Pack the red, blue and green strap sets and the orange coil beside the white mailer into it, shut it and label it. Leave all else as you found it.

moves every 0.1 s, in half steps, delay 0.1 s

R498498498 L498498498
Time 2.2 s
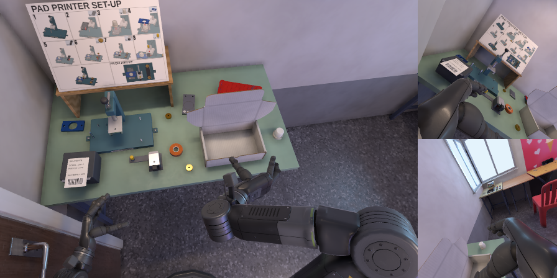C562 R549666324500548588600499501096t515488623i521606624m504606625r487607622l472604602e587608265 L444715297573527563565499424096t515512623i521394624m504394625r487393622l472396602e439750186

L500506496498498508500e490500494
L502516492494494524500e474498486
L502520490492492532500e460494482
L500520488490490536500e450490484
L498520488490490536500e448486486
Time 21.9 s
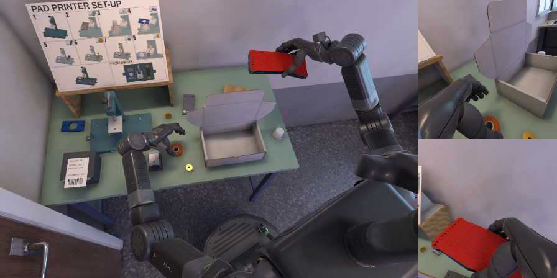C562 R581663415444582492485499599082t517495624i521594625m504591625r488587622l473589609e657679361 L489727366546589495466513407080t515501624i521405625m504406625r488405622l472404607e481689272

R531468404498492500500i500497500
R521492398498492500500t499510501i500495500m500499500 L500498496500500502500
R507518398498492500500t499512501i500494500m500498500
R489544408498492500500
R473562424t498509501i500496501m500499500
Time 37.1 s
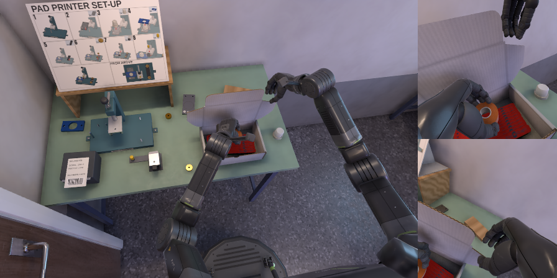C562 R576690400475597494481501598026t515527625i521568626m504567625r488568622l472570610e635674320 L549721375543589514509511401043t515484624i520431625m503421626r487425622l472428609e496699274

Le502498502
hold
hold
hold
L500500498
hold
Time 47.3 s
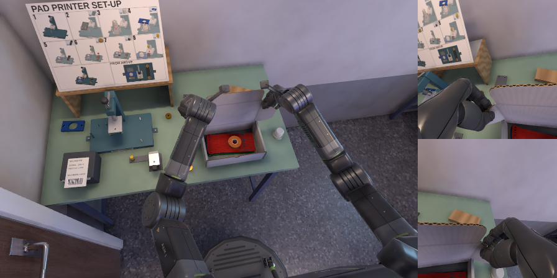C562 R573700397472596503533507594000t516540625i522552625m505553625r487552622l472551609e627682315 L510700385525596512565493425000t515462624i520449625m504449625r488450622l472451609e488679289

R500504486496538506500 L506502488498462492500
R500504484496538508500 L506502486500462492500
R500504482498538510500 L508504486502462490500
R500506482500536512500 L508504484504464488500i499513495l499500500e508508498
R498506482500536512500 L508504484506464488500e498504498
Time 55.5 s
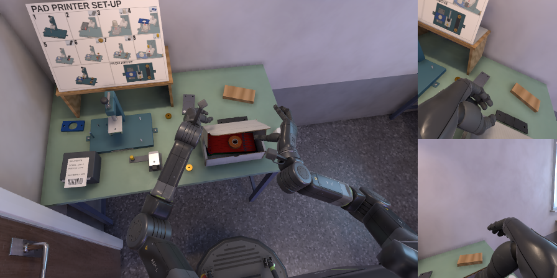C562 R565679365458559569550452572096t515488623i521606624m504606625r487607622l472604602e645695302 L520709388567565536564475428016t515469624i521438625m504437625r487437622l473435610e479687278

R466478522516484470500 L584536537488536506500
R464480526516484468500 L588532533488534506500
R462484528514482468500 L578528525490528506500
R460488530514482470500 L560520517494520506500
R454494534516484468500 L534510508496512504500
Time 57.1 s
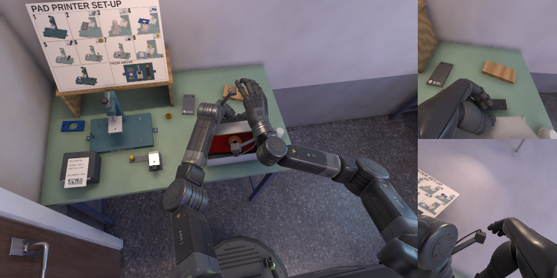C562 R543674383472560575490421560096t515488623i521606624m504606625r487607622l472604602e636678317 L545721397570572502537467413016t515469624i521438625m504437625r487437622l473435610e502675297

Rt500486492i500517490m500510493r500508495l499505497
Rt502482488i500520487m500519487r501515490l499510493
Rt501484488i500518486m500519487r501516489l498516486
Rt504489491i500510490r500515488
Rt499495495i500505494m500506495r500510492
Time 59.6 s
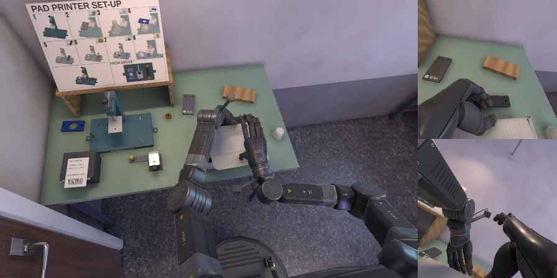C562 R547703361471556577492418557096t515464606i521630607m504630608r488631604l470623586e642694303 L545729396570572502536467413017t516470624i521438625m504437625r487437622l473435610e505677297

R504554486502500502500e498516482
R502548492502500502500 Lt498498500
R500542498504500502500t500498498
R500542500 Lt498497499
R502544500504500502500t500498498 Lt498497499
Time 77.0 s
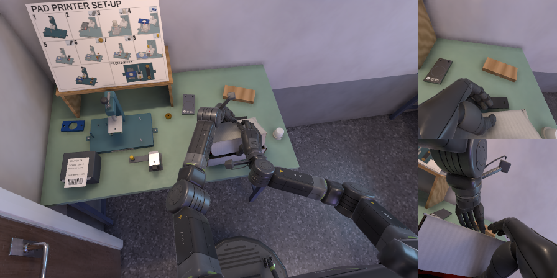C562 R549721370482587547504453588096t516490622i521606624m504607625r488607621l472604602e634695304 L545726397570571503537467413016t515469624i521438625m504438625r488437622l473435610e504677297

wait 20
Rt500503500
hold
hold
hold
hold
hold
hold
hold
hold
hold
hold
hold
hold
hold
hold
hold
R496502508490492494500t500504501i500497501m500497500r500496500l500499501 L500502494500502498500
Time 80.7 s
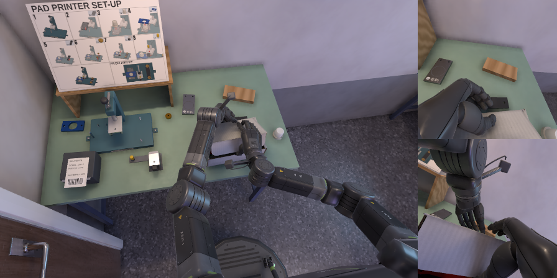C562 R549721370482587547504453588096t515491622i521606624m504607625r488607621l472604602e634695304 L545726397570571503537467413016t515469624i521438625m504438625r488437622l473435610e504677297

R492508516480486490500t499509504r500497500l500498501e498472526 L500502494502504496500
R494508516476488488500t500508503i500496501m500495500r500495500l500497502 L498502496502506496500l500500499
R496508508474494488500t500504501i500497500m500496500 L498502496500506496500
R496508504476496488500t499501500i500498500 L498502494500504496500
R496508504478498490500 L498502494502504496500
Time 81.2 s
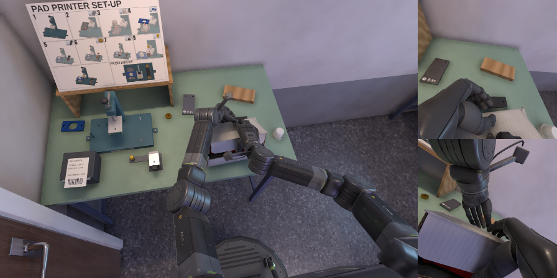C562 R548724372487595528494471595093t516493624i521600625m504601625r488602621l472601604e632690309 L545726397573569501532467411015t515469624i521438625m504438625r488437622l473435609e504676297

R498510504480498490500
R500512500480498490500t499504501m500497501r500498501 Lt495505500
R502516496478500492500t500506502r500497501
R502518492478500492500t500507502m501496501
R502518488480500494500t501508502r500498501 Lr499500500
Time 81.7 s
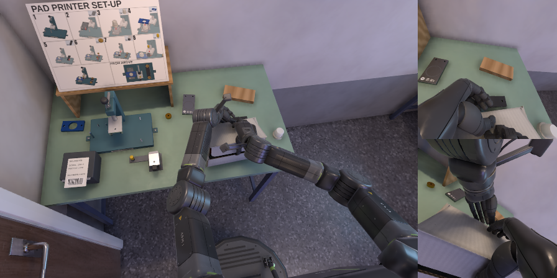C562 R548724372495599513490486599096t514489623i521602625m504604624r488602621l472601604e627686312 L545726396574568500530467411017t513470624i521438625m504438625r488437622l473435609e504677297

R504522484480500494500t501509502i500497501m501493502r500496501 Lt498503501
R502518486484500496500t501508502i500495501m500491502 Lt500500501
R502512488i500494502m500488503r499495501 L500494498t502502500i500496500m500496500r500497499l500497500
R506486480t501506502i500493502m500486503r499495501 L498472498500498502500t503502500i500495500m500495500r500495499l500496500
R508456466t501505501m500492502l500499500e512486510 L492448494500498504500r500495500
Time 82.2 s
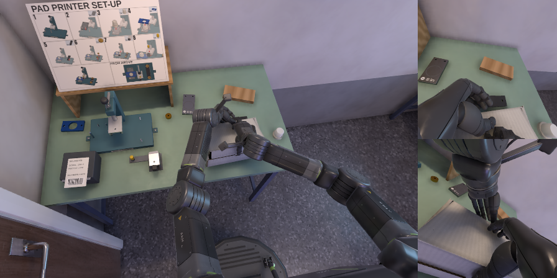C562 R548725370498600507489493599096t514493624i521604624m504607624r487602622l472601604e625685313 L545726396573568500530467411022t513473625i521436625m504436625r487435621l473433609e504677296

R512440450t500506501m500497501r500496500l500497502 L466448478504498506500t502500500r500498500
R515444436t500496499i500502499m500502499r501502499l500501500 L436464459508498508500e416518459
R515474434l500501500 L414478447510496512500
R512502446 L408482443510496512500
R508526464i500501500 L406488443512496512500
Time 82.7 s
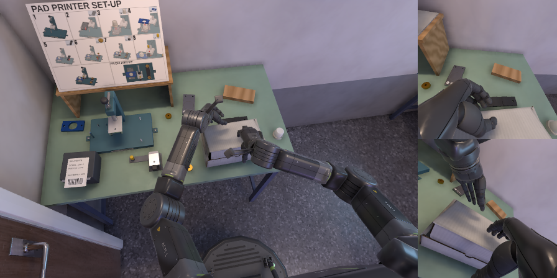C562 R551715356498600504490496599091t515494625i521600625m504600625r488600621l472600605e630684313 L530716388567574507536475410025t515474625i521433625m504433625r487432621l473431609e487680288

R506540480 L406490443512496514500
R504546490 L409494439512496516500
R504546492 L411494439512496518500
R504542494 L411496437512494518500
R504536496e504508494 L413496437512494516500e437486419
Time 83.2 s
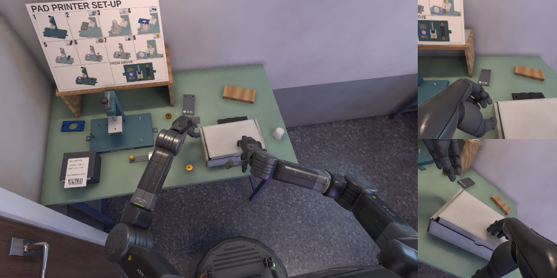C562 R552725352499600504490496599092t515493625i521600625m504600625r488600621l472600605e633689309 L504715373555581518543491410025t515474625i521433625m504433625r487432621l473431609e467683269

R504522496 L413500437512496516500
R502504498t500502500i500497500m500497501r500496500l500498501 L413502435512496518500
R502478498t500507500i500491500m500491501r500491500l500494503 L413502435514494520500
R504452502t500511500i500488500m500487501r500487500l500491504 L413502435514492522500
R510440518498498504500t500510500i500489500m500489500r500487500l500490503 L413504435514492522500
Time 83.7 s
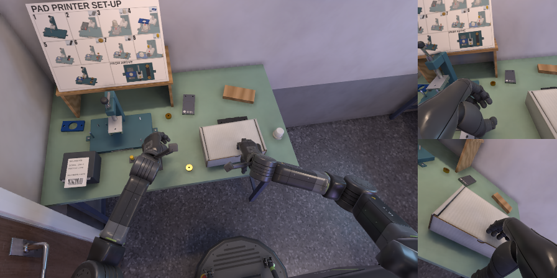C562 R552726352499600504490496599081t515498625i521593626m504595626r488594621l472596607e633690308 L479716356539586531548510413025t515474625i521433625m504433625r487432621l473431609e452679246

R518448538496496510500t500510500i500488500m500489500r500488500l500489502 L415506435514490524500
R531464568496492516500t500510500i500488500m500488500r500488500l500488500 L417506437514490524500
R543478592494488520500t500509500i500488500m500488500r500488500l500489500e550472514 L415506435514490526500
R545486600494486524500t500509500i500488500m500487500r500488500l500489500e548472512 L415508437514490526500
R543486600494488524500t500509500i500489500m500488500r500493500l500490500 L415510439514488528500
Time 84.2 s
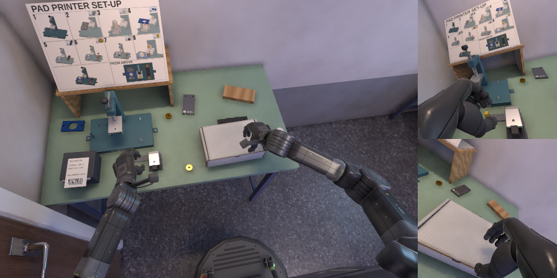C562 R559716368487599499483499599046t515514625i521574626m504576626r488573621l473577609e640684312 L455718340516588545550532420025t515474625i521433625m504433625r487432621l473431609e445671224

R539488586496490520500t500510500i500494500m500494500r500495500l500495500 L413510439514488530500
R529490564498492516500t500504499m500498499r500497500l500496500 L415508439514488528500e525522434
R518494536498496510500t500507498i500495499m500496499 L409510439514486530500
R506496510t500503500i500499500m500498500 L410510441514486532500
Rt500504500 L408510441514486534500
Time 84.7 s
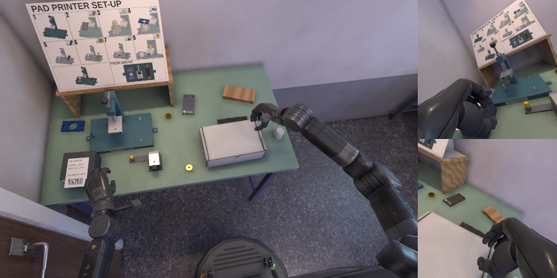C562 R565714385473596493476500597024t515525624i521564625m504565625r488566621l473568609e646679315 L430720325487581557546555431025t515474625i521433625m504433625r487432621l473431609e450674206

Rt500501500i500501500 L410510443512486532500
Rt501508498i500496499m500498499 L424508453510488528500
Rt500501500i500501500m500501500 L444506468508490522500
Rm500501500 L472504482504494512500
hold
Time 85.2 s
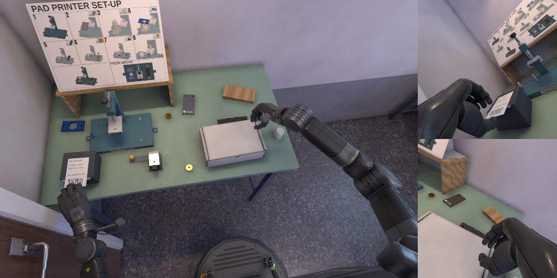C562 R565714385473596493476500597019t516530623i521564625m504565625r488566621l473568609e646679315 L409722313463570561537571441025t515474625i521433625m504433625r487432621l473431609e468693199

hold
L502498500
hold
hold
L504498502
R504498502
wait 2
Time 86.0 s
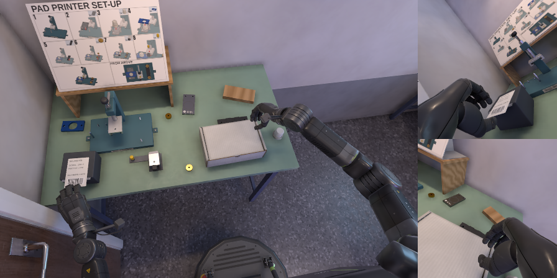C562 R565714385473596493476500597022t515529624i521566625m504566625r488566621l473568609e646679315 L409722313462570561537572441025t515474625i521433625m504433625r487432621l473431609e469695199

hold
L496506502506504514500
L490520504512510526500
R502500500 L492532506514512532500
L494532510514512532500e583562607
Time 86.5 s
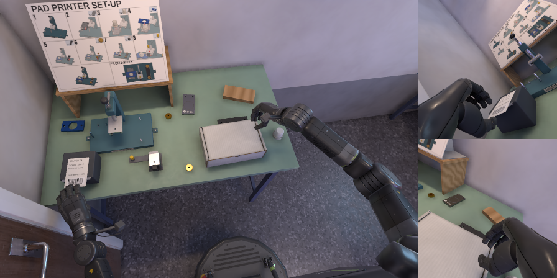C562 R565714385473596493476500597022t515529624i521566625m504566625r488566621l473568609e646679315 L407724313458563565528577443025t515474625i521433625m504433625r487432621l473431609e478704205

L492530518516510526500e547534606
L486526528516508520500
L484514532512504512500
L484502530508500504500
L490496518
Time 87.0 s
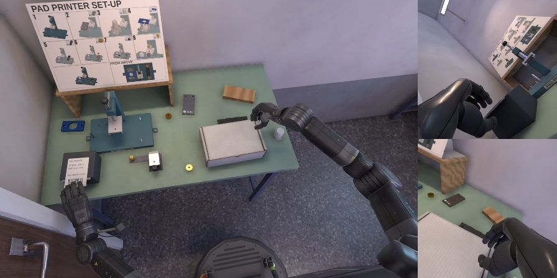C562 R565714385473596493476500597022t515529624i521566625m504566625r488566621l473568609e646679315 L404731319452544576506588452025t515474625i521433625m504433625r487432621l473431609e489712231

L498496506500500500500
hold
Lt500496500i500503500m500503500r500502500l500502500
L502496498t500494500i500505500m500505500r500504500l500504500
Lt500494500i500505500m500505500l500504500
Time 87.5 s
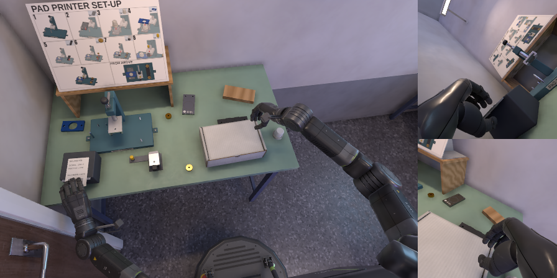C562 R565714385473596493476500597022t515529624i521566625m504566625r488566621l473568609e646679315 L402731322452543576506588454024t515473625i521434625m504433625r487432621l473431609e487711234

Lt500495500i500506500m500505500r500504500l500504500
Lt500495500i500506500m500505500r500504500l500504500
Lt500495500i500506500m500505500r500504500l500504500
Lt500495500i500506500m500505500r500504500l500504500
Lt500495500i500501500m500505500r500504500l500504500
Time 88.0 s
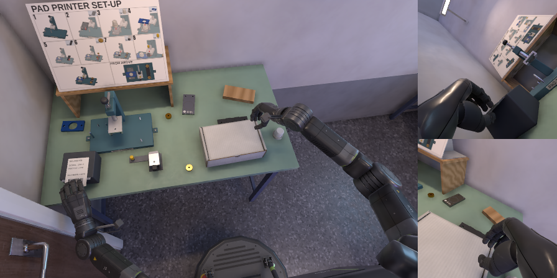C562 R565714385473596493476500597022t515529624i521566625m504566625r488566621l473568609e646679315 L402731322452543576506588453007t515464625i521442626m504442625r487439621l473438609e487711234

Lt500495500m500505500r500504500l500504500
Lt500498499i500504499m500501500r500506500l500505500
Lt500494498i499509498m500501499r500509500l500508500
Lt501489496i499511497m500502498
Lt501485494i499511496m500503498l500504500
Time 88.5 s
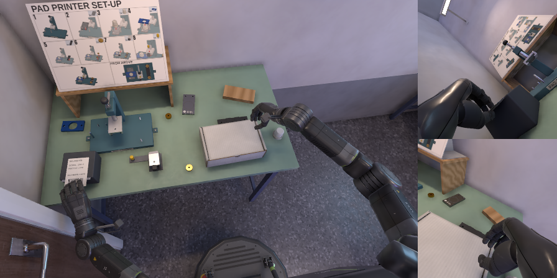C562 R565714385473596493476500597022t515529624i521566625m504566625r488566621l473568609e646679315 L402730322452543576506588454000t515461625i521444626m504446625r487447621l473446609e487711234

L502496500
L502482506t502488495i499511495r501502499
L500466514i499511496
L500454518i499509497
L500450520i500505498
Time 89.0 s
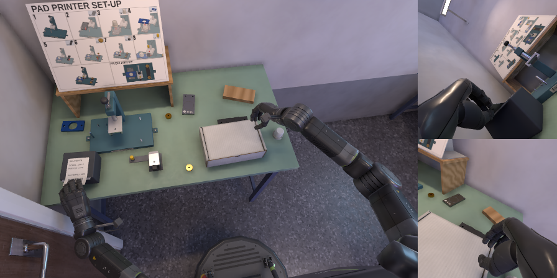C562 R565714385473596493476500597022t515529624i521566625m504566625r488566621l473568609e645679315 L402727323452543576506588453000t515459624i521448625m504447624r487450622l473450609e487711233

L500452522i500503499
L498450522t501490497
L500444520t501493498m500501500
L506440520
L530442522498500500500r500499500
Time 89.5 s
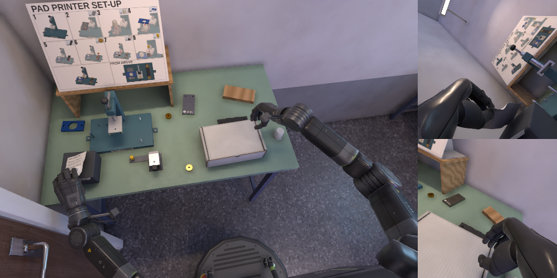C562 R565714385473596493476500597022t515529624i521566625m504566625r488566621l473568609e646679315 L402714329452544576506588453000t515457624i522447626m504447624r488453621l473450609e483709231

L558450526494498500500
L582460527492496500500
L596466525492496500500
L604470525494498500500t501491497i499507497m500502499
L608474527494498500500t501490496e452464468
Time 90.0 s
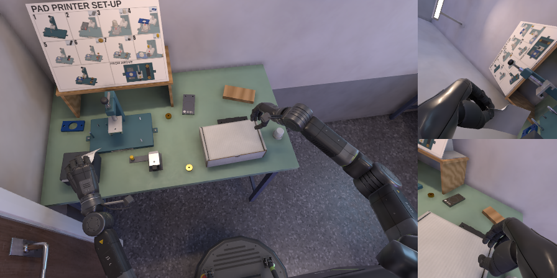C562 R565714385473596493476500597022t515529624i521566625m504566625r488566621l473568609e646679315 L417703336450548572507585449000t515458624i522447626m504447625r488452621l473450609e478706220

L606480525494498500500t501489496i499508497e458470486
L604482525494498500500m500503499l500501500e480486506
L606486527494498498500
L606486527496498500500i499509497
L608490525496498500500t501491497i499507497
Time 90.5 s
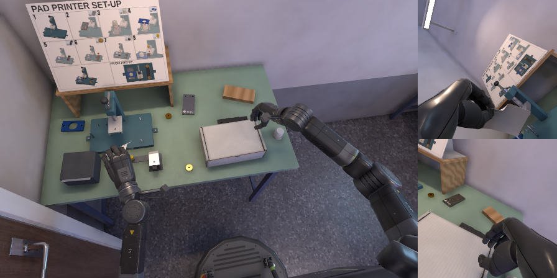C562 R565714385473596493476500597022t515529624i521566625m504566625r488566621l473568609e646679315 L445698343449552569509583444000t515457624i521447626m504448625r488451621l473450609e471701218

R502498498 L608492525498498500500t501492498m500502499r500499500e540528542
L606494525498498500500i499506498
L604498525t501493497
L606500527
L608502527502498500500e576528543
